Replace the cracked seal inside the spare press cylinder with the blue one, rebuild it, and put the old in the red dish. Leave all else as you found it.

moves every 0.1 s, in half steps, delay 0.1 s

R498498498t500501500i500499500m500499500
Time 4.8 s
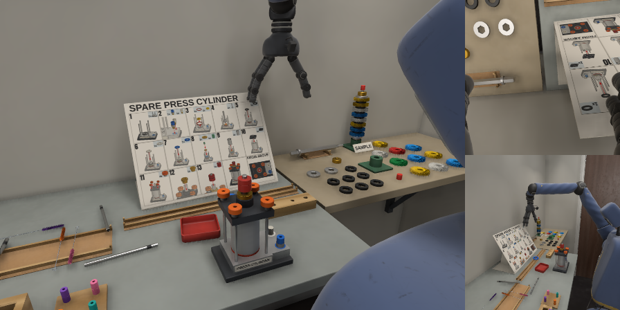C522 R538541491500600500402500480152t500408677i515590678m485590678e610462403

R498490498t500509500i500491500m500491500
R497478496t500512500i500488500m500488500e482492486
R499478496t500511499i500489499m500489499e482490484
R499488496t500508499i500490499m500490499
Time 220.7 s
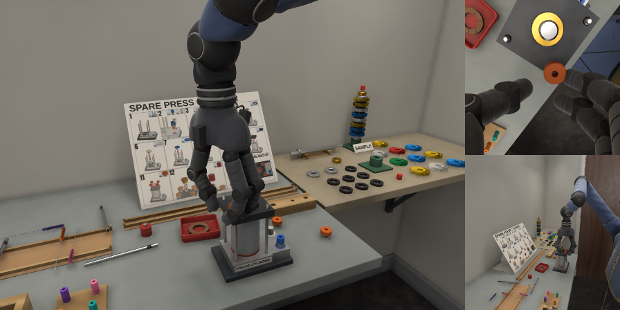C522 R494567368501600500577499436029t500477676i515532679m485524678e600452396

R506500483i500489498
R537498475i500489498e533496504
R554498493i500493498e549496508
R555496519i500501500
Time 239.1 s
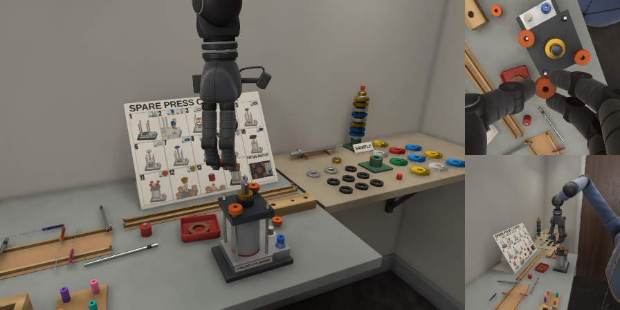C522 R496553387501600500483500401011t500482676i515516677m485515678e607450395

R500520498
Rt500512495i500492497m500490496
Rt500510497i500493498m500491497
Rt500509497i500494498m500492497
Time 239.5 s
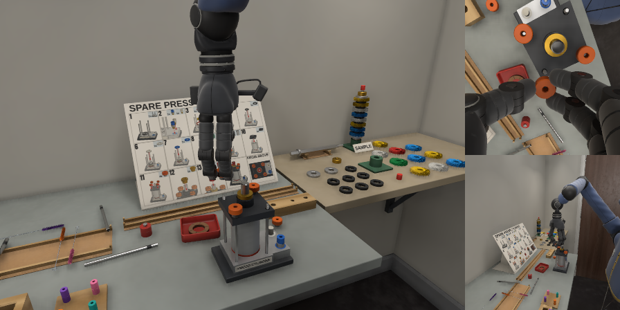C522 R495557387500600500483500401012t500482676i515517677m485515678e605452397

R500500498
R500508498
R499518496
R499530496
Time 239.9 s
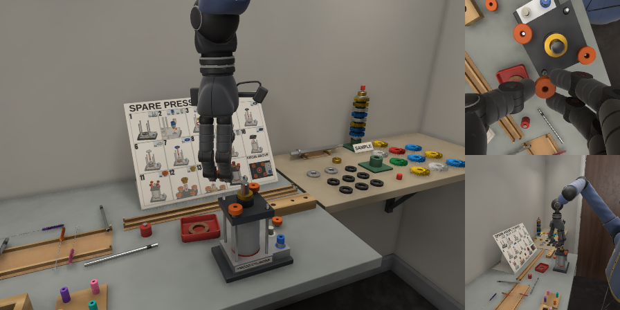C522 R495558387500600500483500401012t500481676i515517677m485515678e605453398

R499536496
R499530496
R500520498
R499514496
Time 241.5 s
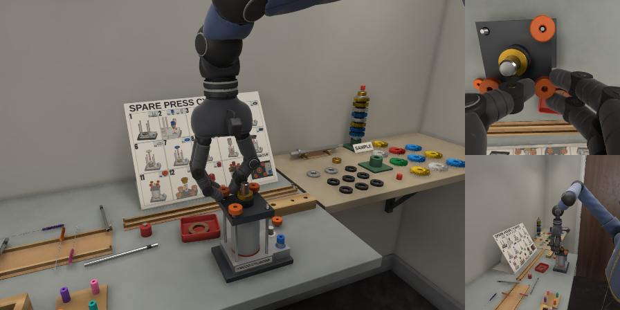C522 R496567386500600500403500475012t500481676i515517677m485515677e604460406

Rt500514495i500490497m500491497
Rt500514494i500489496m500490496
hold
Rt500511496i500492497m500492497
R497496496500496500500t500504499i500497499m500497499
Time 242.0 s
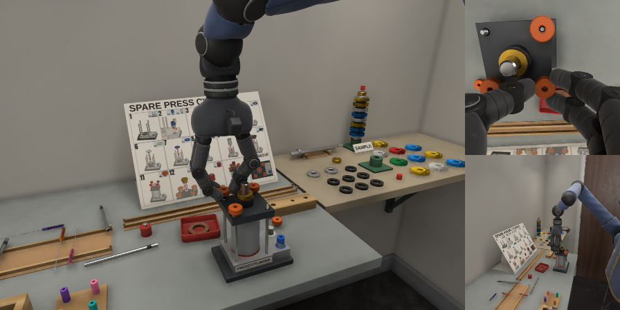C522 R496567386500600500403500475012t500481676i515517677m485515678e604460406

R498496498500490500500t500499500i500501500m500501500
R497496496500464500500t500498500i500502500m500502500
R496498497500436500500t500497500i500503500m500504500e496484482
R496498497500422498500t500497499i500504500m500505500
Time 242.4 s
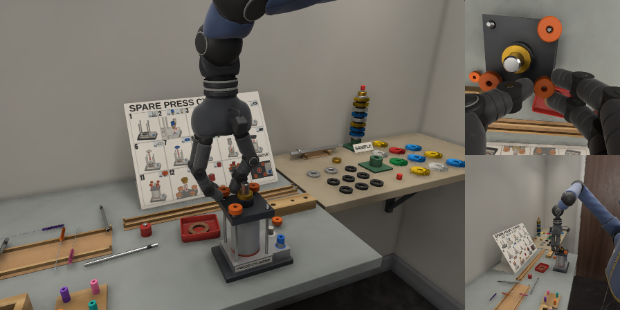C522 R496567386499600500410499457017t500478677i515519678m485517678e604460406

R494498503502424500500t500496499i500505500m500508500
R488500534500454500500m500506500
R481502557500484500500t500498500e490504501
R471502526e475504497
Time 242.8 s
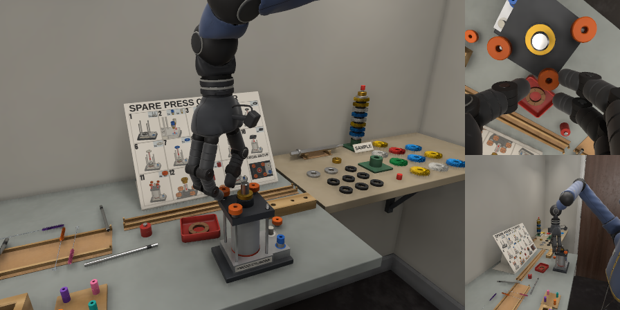C522 R494567390500600500437500423031t500474676i515530679m485524678e603457402

R471502476i500491498e469500492
R495500444e489498493
R522496441i500499500e514496500
R528496454e521500505
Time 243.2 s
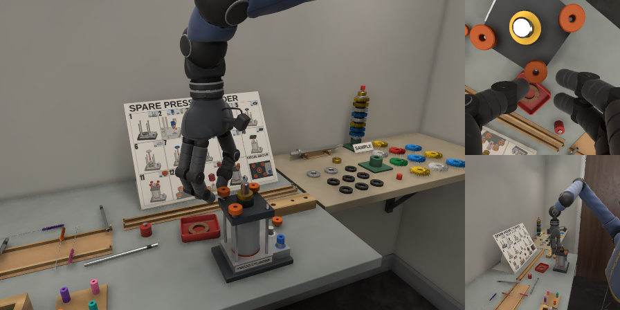C522 R491567386500600500437500423029t500473676i515524678m485525678e599456401

R518498469t500504499e513502504
R512500500t500509498e513506508
R508500533t500511498e518506512
R493500553t500509498
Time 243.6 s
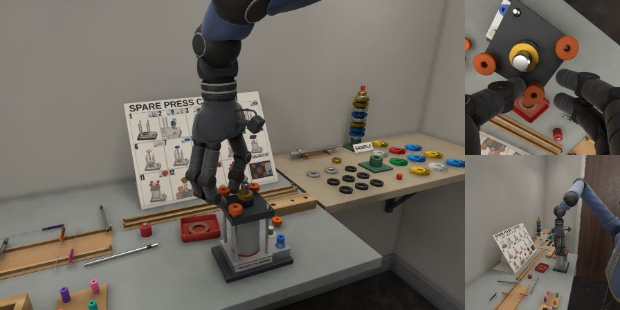C522 R496567384500600501437500422030t500471677i515524678m485525678e603456401

R477498555t500503499
R479498541t500499500
R491500525t500497501i500492499
R487498492i500491498
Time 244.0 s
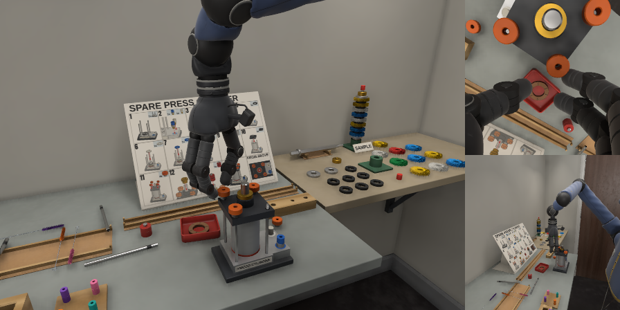C522 R492567394500600499437500423029t500476676i515531679m485525678e602457403

R476498459i500491498
R494498442i500493498e487494490
R521498443i500499500e513492494
R528496454i500502500
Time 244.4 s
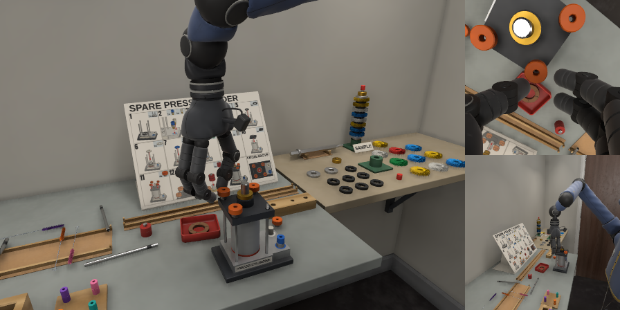C522 R491567386500600501437501423027t500473677i515522677m485525678e599457401

R522500467i500503501
R514502500t500508498
R508500533t500510497
R491500554t500509498
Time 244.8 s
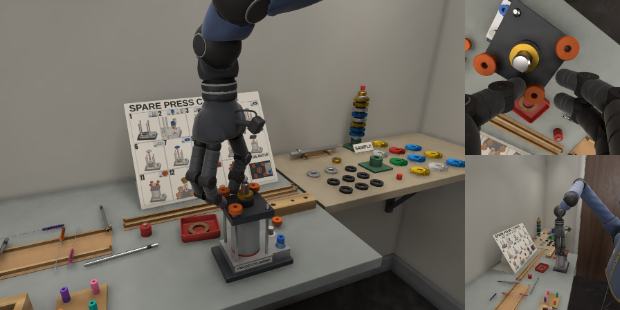C522 R496567384500600501437500423030t500471677i515524678m485525678e603456401

R477498555t500503500e484506504
R479498543t500499501e486502500
R491500525t500497501i500493498
R487498490i500491497
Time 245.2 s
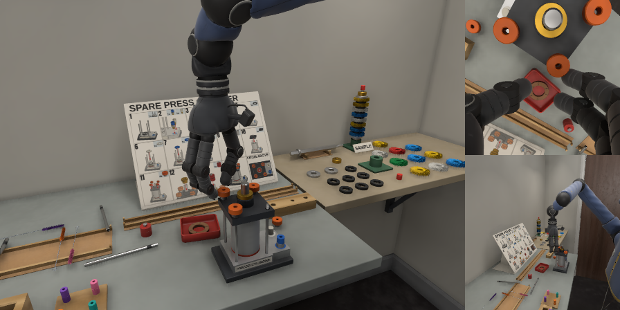C522 R492567394500600499437500423029t500476676i515531680m485525678e602457403

R478498458i500491498
R494498442i500493498
R521498443i500500501e514494496
R528496454i500502501
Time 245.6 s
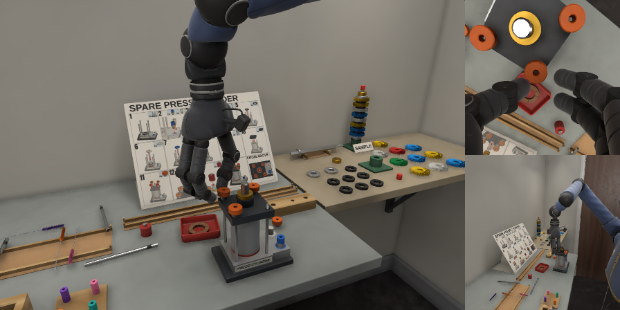C522 R491568386500600500437500423027t500473677i515522677m485525678e599457402

R520500467i500503501
R514502500t500508498
R509500535t500511497
R491498554t500509498
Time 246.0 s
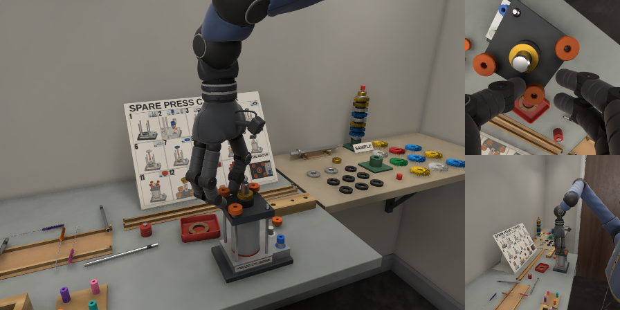C522 R496567384500600501437500423030t500472677i515524678m485525678e603456402

R477498555t500502499e484506504
R481500541t500498500e486502500
R491500523t500497501i500492498
R487498490i500491498
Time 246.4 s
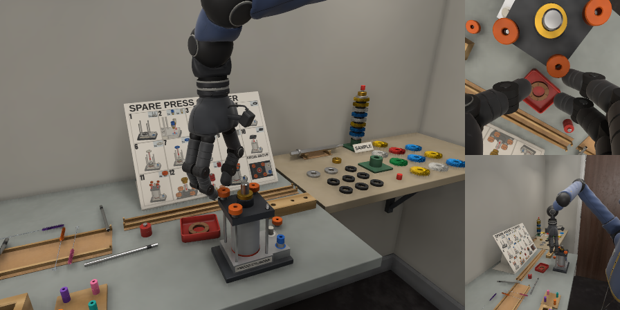C522 R492568394500600499437500423030t500475676i515531679m485525678e602457403

R477498461i500490498
R495498444i500493498
R521498443i500499500
R528496454i500502501e520496499
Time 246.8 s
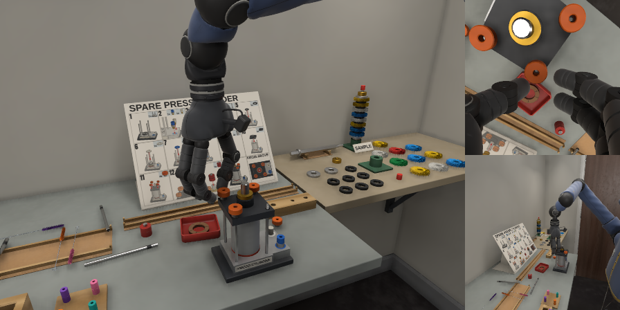C522 R491568386500600500437500423027t500473677i515521677m485525678e599457402

R520498467i500503501
R514500498t500509498
R508500533t500510498
R491500554t500509498
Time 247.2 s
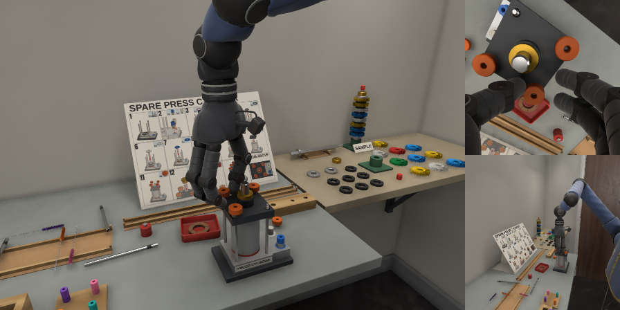C522 R496568384500600501437500423030t500472677i515524678m485525678e603456402

R475498556t500503499e484506504
R481498543t500499500e486502500
R493498525i500493498e496502501
R487498490t500498501i500492498e486502498
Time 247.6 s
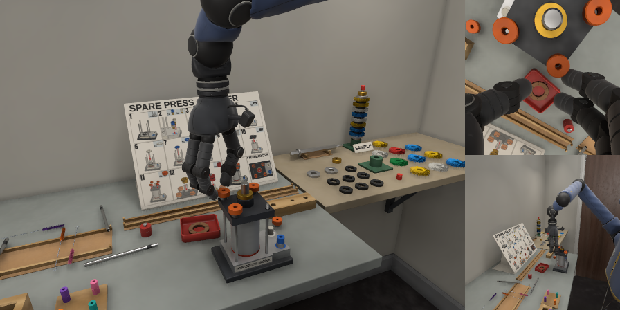C522 R492568394500600499437500423029t500476676i515531679m485525678e602458403

R476498459i500491497e473500492
R494498442t500499500i500493498e487496494
R521498443i500499500e512496500
R526496456i500502501e521498503
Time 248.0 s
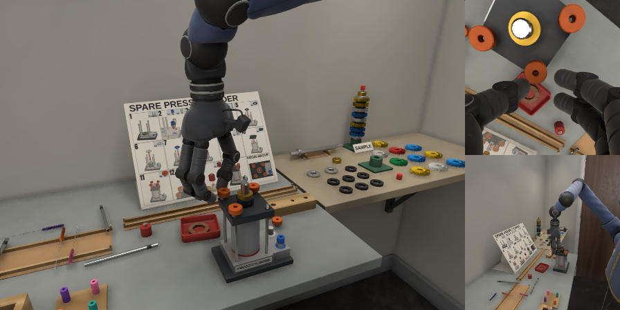C522 R491568386500600501437500423028t500473677i515522677m485525678e599457401

R520500469
R514502498t500508498
R510500533t500510498
R493500553t500509498
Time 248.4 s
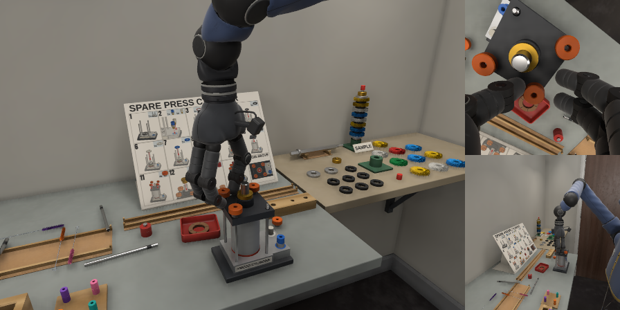C522 R496568384500600501437500423031t500471677i515524678m485525678e603456402

R477498555t500503499
R479498541t500499500e486502500
R491500525i500492499
R487498492t500498501i500491498
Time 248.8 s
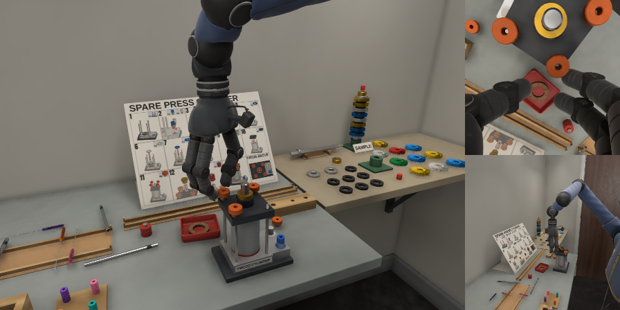C522 R492568394500600499437500423030t500476676i515531679m485525678e602458403

R476498459i500491498
R494498442i500493498
R521498443i500499500
R528496456i500502500e522496499
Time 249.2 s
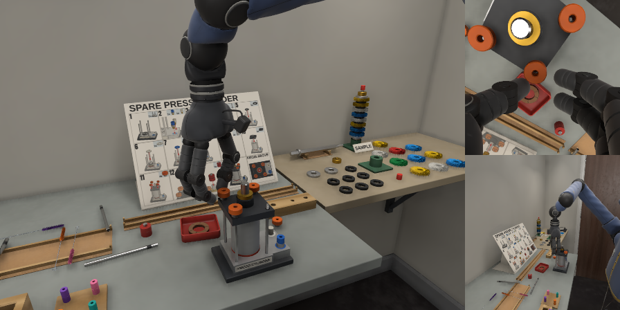C522 R491568386500600500437500423028t500473677i515522677m485525678e599458402

R522498467i500503501
R514500498t500508498
R508500533t500510497
R491500554t500509498
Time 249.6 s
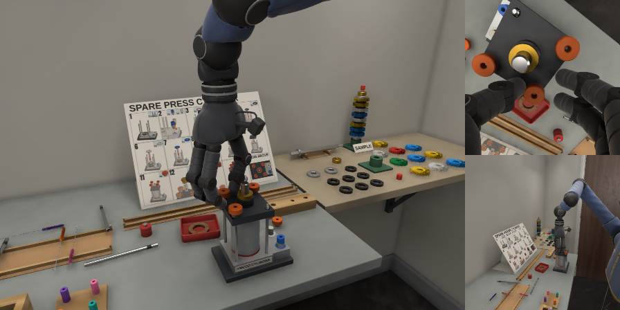C522 R496568384500600501437500423030t500471677i515524678m485525678e603457402

R478498549t500502499
R489496506t500499500e492498497
R510494466t500497501i500493498e505490493
R515494464i500494498
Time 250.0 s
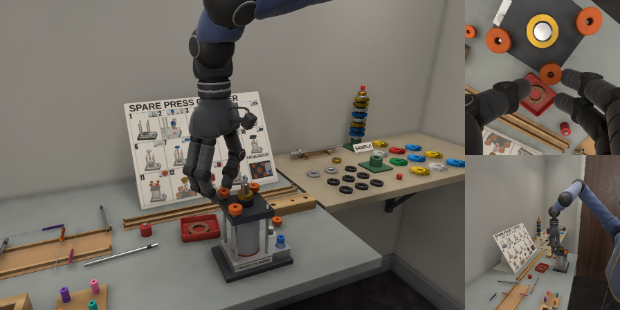C522 R494568389500600500437500423028t500475676i515528679m485525678e602458403

R506496483i500497499
Ri500500501
Ri500501500
Ri500501500
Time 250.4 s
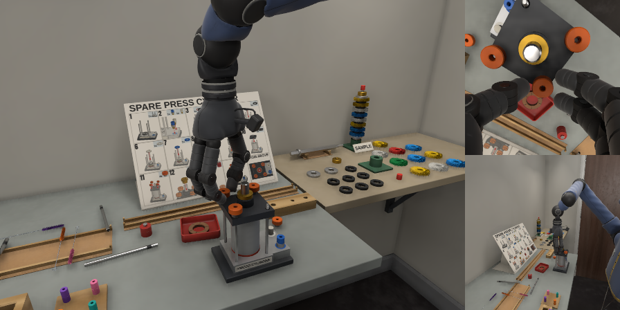C522 R495567386500600500437500423028t500474677i515524678m485525678e603457403

hold
hold
R499498496
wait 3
R490500534
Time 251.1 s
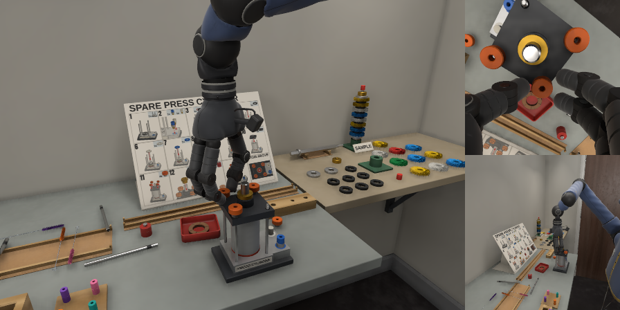C522 R495567386500600500437500423028t500474677i515525678m485525678e603457403

R480502561
R471504526
R471502476i500491498e470498490
R495496444
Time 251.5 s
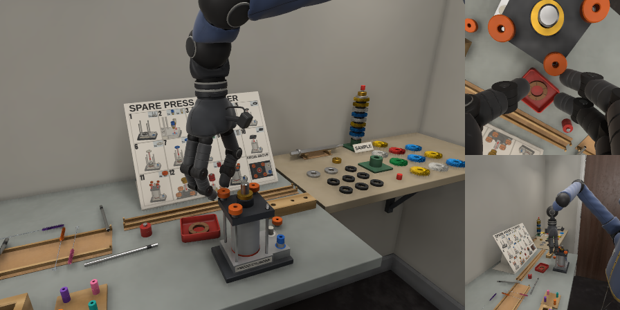C522 R491568392500600499437499423029t500474677i515527678m485525678e600459404

R522496441i500498500
R528496454
R520500467t500504499i500501500
R514500498t500509498i500501500
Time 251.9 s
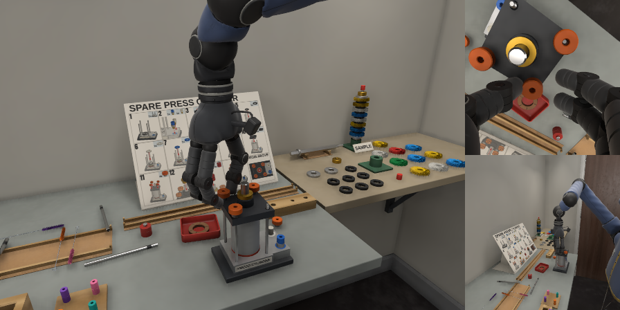C522 R495568382500600501437500423036t500466678i515524678m485525678e601457402

R508500533t500511497e519506510
R493500553t500509498e505506507
R477498554t500503499e486508504
R479498541t500498501e486506504
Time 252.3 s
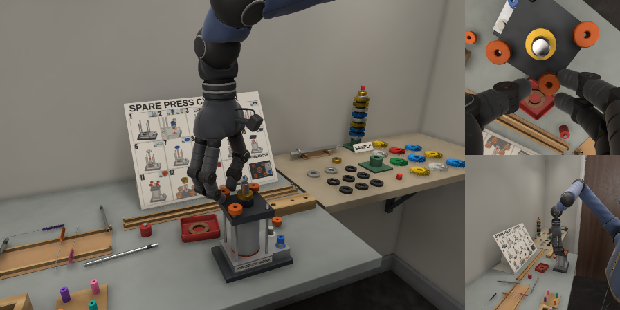C522 R495568390500600500437500423028t500477676i515530679m485525678e604457403

R491500525i500492499
R487498492i500491498
R477498461i500490498
R495498444i500492498
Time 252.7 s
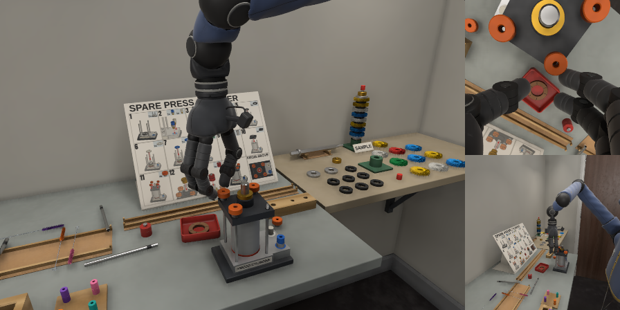C522 R491568392500600500436500423028t500475677i515525678m485525678e601458403

R521498443i500499500e514494498
R528496454i500502501
R520498465i500503501
R510498497t500507498
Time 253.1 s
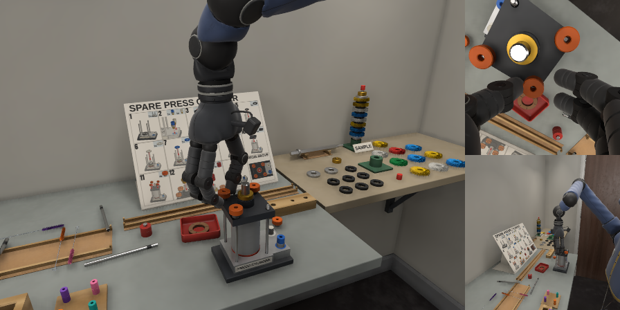C522 R495568383500600501437501423035t500467678i515523678m485525678e601457402

R503496524t500511497
R501496524t500510497
Rt500507498
hold
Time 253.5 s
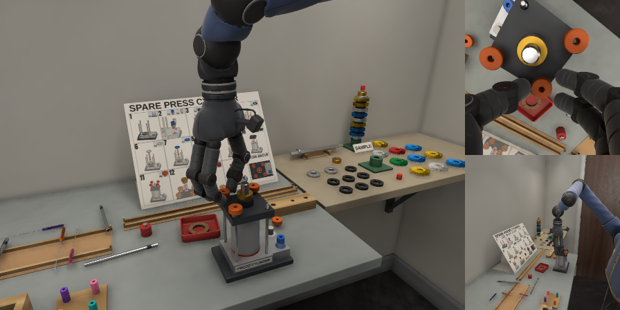C522 R496568386500600500437500423026t500476676i515524678m485525678e603457403

Rt500502500
Rt500500501i500497500m500497500
R498500498t500501500m500498500
R500502500t500506498i500494498m500495498
R500502500500496500500t500510496i500492497m500493497
R500500500t500511496i500492497m500492497
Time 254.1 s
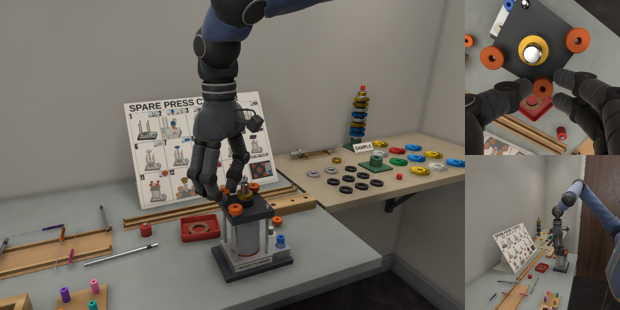C522 R496568386500600500437500423021t500478676i515521678m485522677e603458403

R500498498t500511496i500492498m500492498
R500498498500508500500
R499498496500528500500t500510497i500492498e501506504
R499498496500546500500
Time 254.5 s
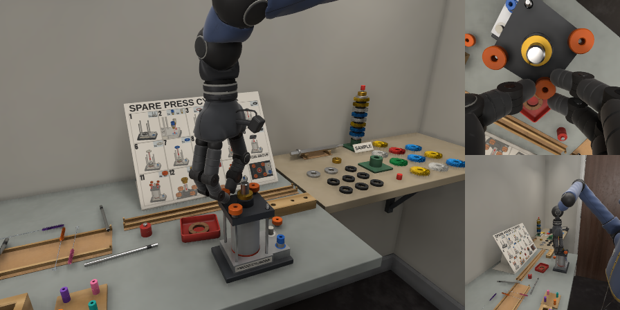C522 R496568386500600500436500423014t500481675i515518677m485517676e604458404

R499498496502556500500t500511497i500492498m500494499
R499498496500554500500t500511496i500492497
R499498496500534500500i500491497m500493498
hold
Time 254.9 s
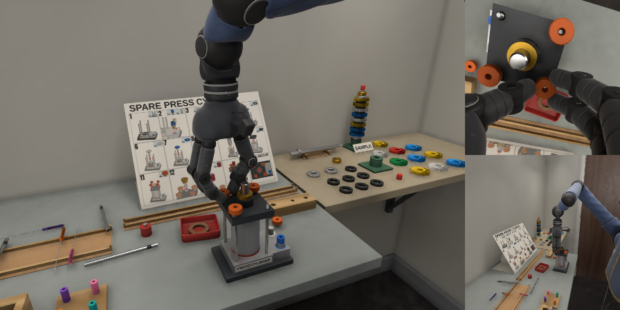C522 R496568386500600500412500452013t500481675i515517677m485517676e604461406

hold
Rt500509497i500493498m500495498
Rt500503499i500498499m500498499
Rt500499500i500501500m500501500
Rt500498500i500502500m500502500
Rt500497500i500503500m500503500
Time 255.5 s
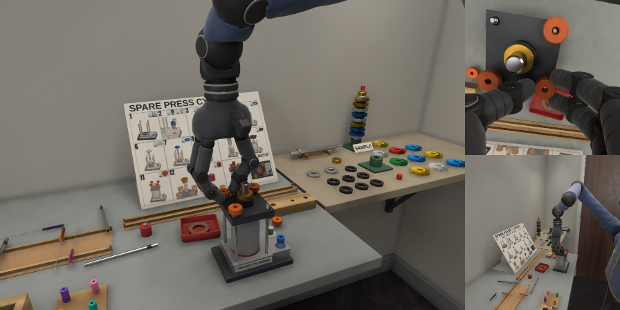C522 R496568386500600500410500456015t500480676i515518677m485518677e604461407

Ri500503500m500503500
Rt500498500
Ri500502500
R500496498t500498501i500503501m500502501
R500484498t500498501m500503501
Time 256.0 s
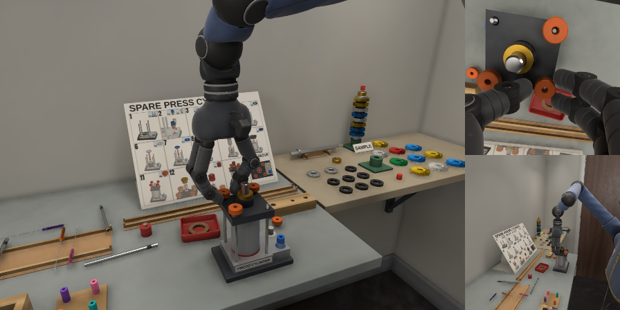C522 R496568386500600500410500457022t500477676i515522677m485521677e604461407

R500466498t500498500m500503501e506482483
R504440501t500498500i500502500e514470472
R511424505500496500500i500501500e524466469
R520440514500476500500e529472474
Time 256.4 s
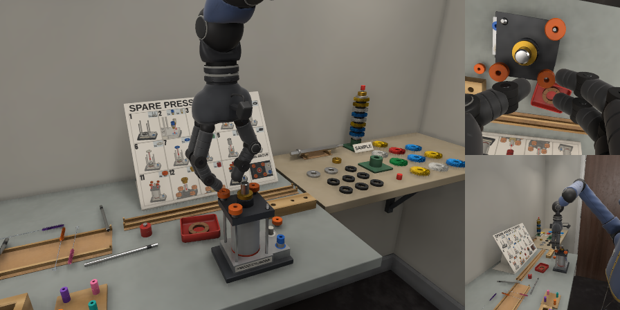C522 R497559387500600500410500456027t500475676i515524678m485524678e606457403

R525468521500452498500e530478480
R523488519500432498500e524484483
R518496514500420500500e520484483
R518502512500418500500e520486485
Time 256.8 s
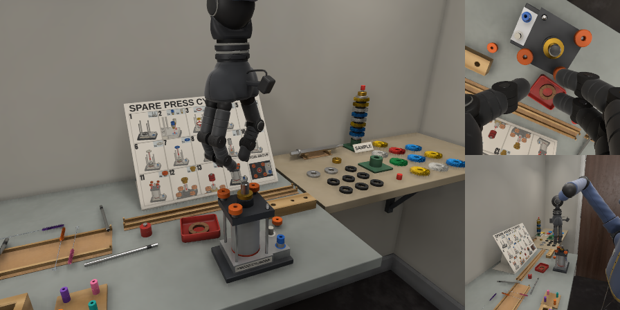C522 R502552391500600500434500424027t500474676i515524678m485524678e613451398

R520506514502418500500e522488487
R525510519502418500500e525490489
R529512522500416500500e527492490
R531514522500416500500e529492490
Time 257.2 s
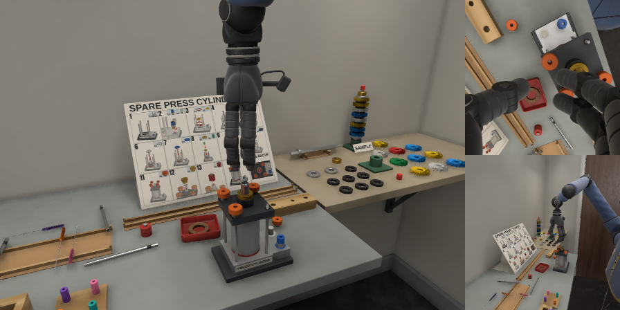C522 R507554395500600500491500400027t500474676i515524678m485524678e618448395

R531514520500418500500e527492490
R527514521500418500500e523492491
R525516519500416500500e521492489
R524516517500416500500
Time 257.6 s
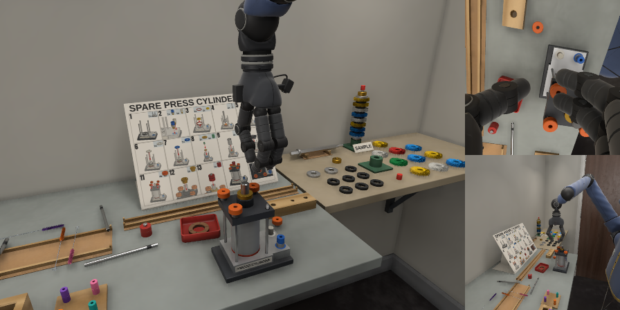C522 R514558400500600500552500415027t500474676i515524678m485524678e624446392

R522516515502418500500
R520518514502418500500e513492490
R520520512500418500500
R520524512500422500500e517516524
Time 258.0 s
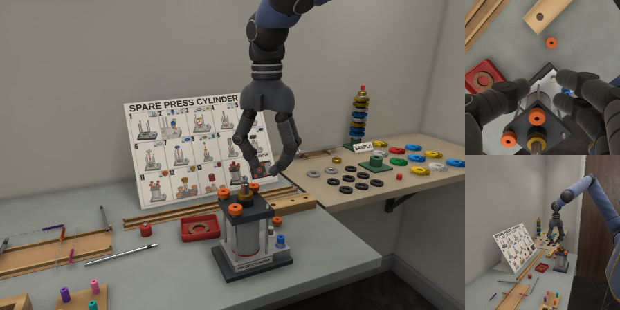C522 R519563404500600500593500462027t500474676i515524678m485524678e627444389

R522534515500432500500e517526534
R525566521500458500500e511532541
R525594519e503538550
R515600510500498500500e491542554
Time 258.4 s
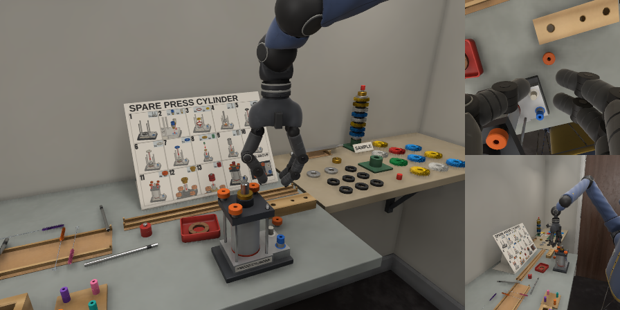C522 R524574408500600500600500502027t500474676i515524678m485524678e629449395

R506590501e484540547
R502564498e484530534
R499540496
R499518496
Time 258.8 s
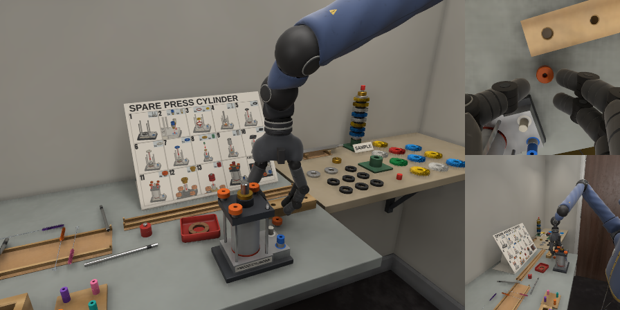C522 R525592410500600500600500502027t500474676i515524678m485524678e626456404

hold
hold
hold
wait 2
R498498500
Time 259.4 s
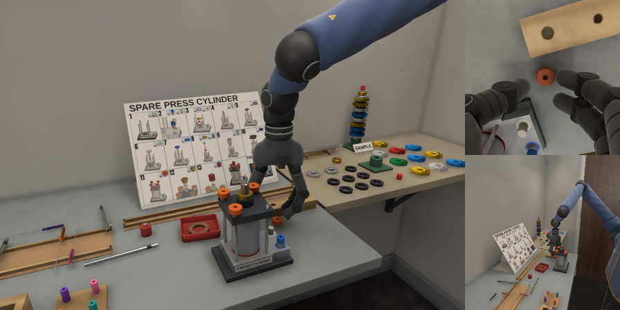C522 R526594409500600500600500502027t500474676i515524678m485524678e625458406

hold
hold
hold
R500506498
R500514498
